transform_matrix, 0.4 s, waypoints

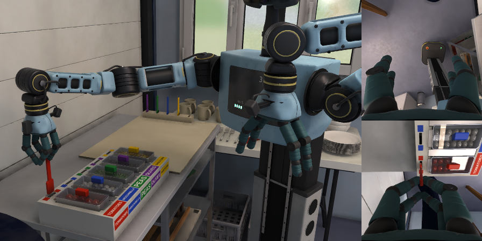R 599 -354 204, 0 0 -100, -50 87 0, 0, tips 18 -8 130, 19 7 131, -19 4 130, -19 -5 130. L 347 221 338, 0 0 -100, 0 -100 0, 112, tips 19 66 131, 19 -66 131, -19 -66 131, -19 66 131. Base. Camera 901 574 619, -63 -71 -32, -75 66 1
right matrix: -0.868 -0.497 -0.002 0.599 -0.497 0.868 0.000 -0.354 0.002 0.001 -1.000 0.204; gripper: 0.000; thumb: 0.018 -0.008 0.130; index: 0.019 0.007 0.131; middle: -0.019 0.004 0.130; ring: -0.019 -0.005 0.130
left matrix: 1.000 0.000 -0.002 0.347 0.000 -1.000 0.000 0.221 -0.002 0.000 -1.000 0.338; gripper: 0.112; thumb: 0.019 0.066 0.131; index: 0.019 -0.066 0.131; middle: -0.019 -0.066 0.131; ring: -0.019 0.066 0.131
base: 0.000 0.000 0.000

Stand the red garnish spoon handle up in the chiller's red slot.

right matrix: -0.868 -0.497 -0.006 0.599 -0.497 0.868 0.008 -0.355 0.001 0.010 -1.000 0.189; thumb: 0.018 0.021 0.112; index: 0.019 -0.037 0.088; middle: -0.019 -0.036 0.093; ring: -0.019 0.034 0.094
